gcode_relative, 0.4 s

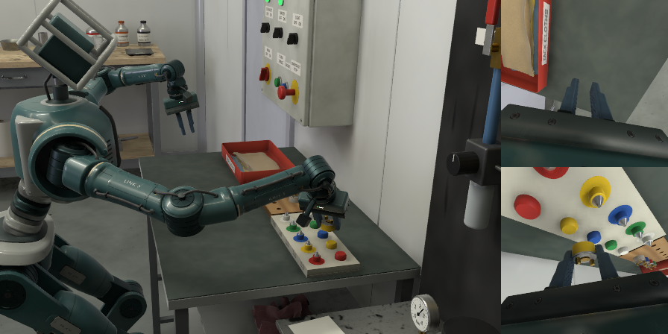R 651 -328 76, 36 44 -82, -78 63 0, 36. L 402 333 143, 21 0 -98, -98 0 -21, 20. Base. Camera 138 -1499 679, 24 91 -34, 97 -25 1

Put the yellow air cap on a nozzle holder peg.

T1 G91 G1 X-2.1 Y-22.7 Z-14.8 A0.1 B0.1 C-0.5 S32.4
